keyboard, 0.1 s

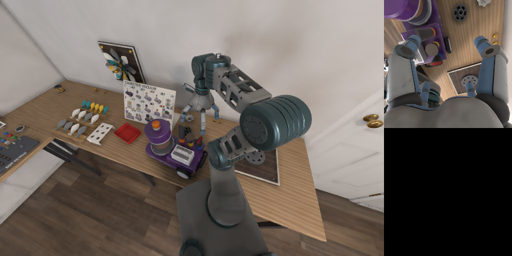R 40 474 434, -1 100 0, 99 1 11, 156, tips 0 -88 158, 86 0 159, 0 86 159, -86 0 158. Base. Head -12 52. Camera 785, 0 79 62, 100 0 0

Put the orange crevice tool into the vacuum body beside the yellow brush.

> d24 r4 w3 e5 z5
